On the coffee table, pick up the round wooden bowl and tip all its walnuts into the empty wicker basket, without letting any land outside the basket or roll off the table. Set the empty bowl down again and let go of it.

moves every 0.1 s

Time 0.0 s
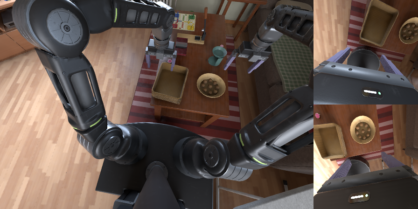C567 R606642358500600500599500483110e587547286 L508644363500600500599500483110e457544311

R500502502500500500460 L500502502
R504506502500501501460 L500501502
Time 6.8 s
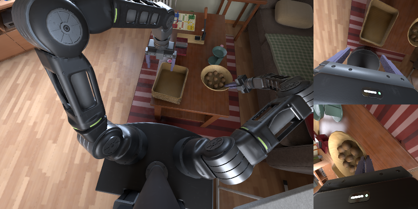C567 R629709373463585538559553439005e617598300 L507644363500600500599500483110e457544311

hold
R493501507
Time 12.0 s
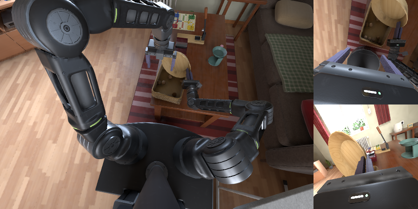C567 R559694400497503600599512503005e613637300 L507644363500600500599500483110e457544311

hold
hold
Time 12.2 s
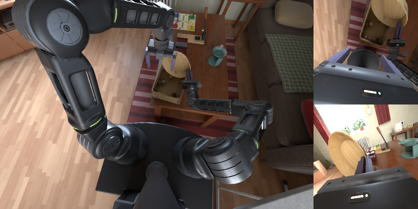C567 R559694400497503600599512503005e613637300 L507644363500600500599500483110e457544311

hold
hold
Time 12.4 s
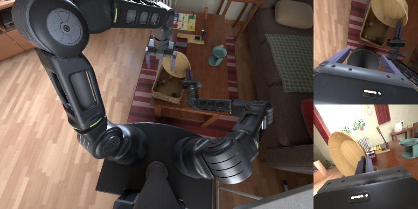C567 R559694400497503600599512503005e613637300 L507644363500600500599500483110e457544311

hold
hold
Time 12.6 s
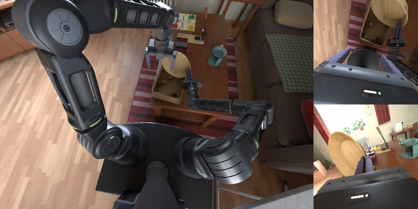C567 R559694400497503600599512503005e613637300 L507644363500600500599500483110e457544311

hold
hold
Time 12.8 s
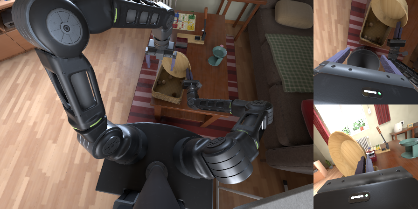C567 R559694400497503600599512503005e613637300 L507644363500600500599500483110e457544311

hold
hold
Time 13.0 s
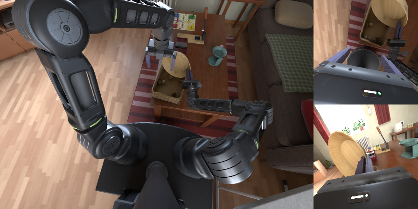C567 R559694400497503600599512503005e613637300 L507644363500600500599500483110e457544311

hold
hold
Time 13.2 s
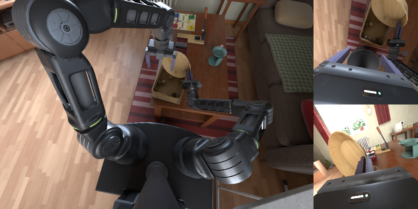C567 R559694400497503600599512503005e613637300 L507644363500600500599500483110e457544311

hold
hold
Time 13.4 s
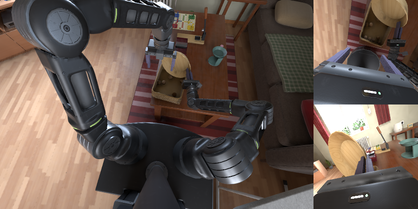C567 R559694400497503600599512503005e613637300 L507644363500600500599500483110e457544311

hold
R500501501497501503500
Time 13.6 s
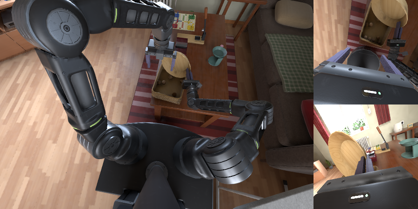C567 R559694400497503600599512503005e613637300 L507644363500600500599500483110e457544311

R501501500494501505500
R504500499491501507500
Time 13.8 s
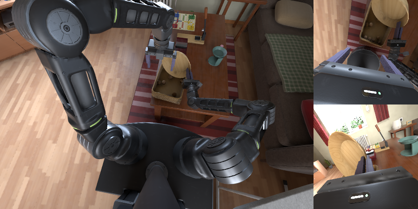C567 R560694400498508600599516501005e614635300 L507644363500600500599500483110e457544311

R506500497489501509500
R510500496488501510500
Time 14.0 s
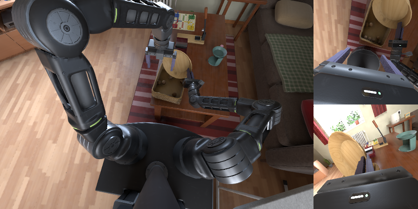C567 R561694399498517599598522498005e616631299 L507644363500600500599500483110e457544311

R514501495487501511500
R518501493487501511500
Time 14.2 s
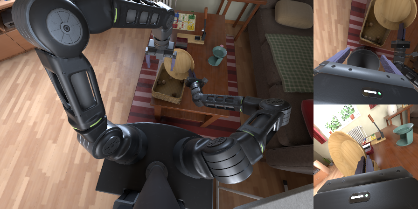C567 R564694397497527596595529494005e619624296 L507644363500600500599500483110e457544311

R521501492486502511500
R524502491486502511500
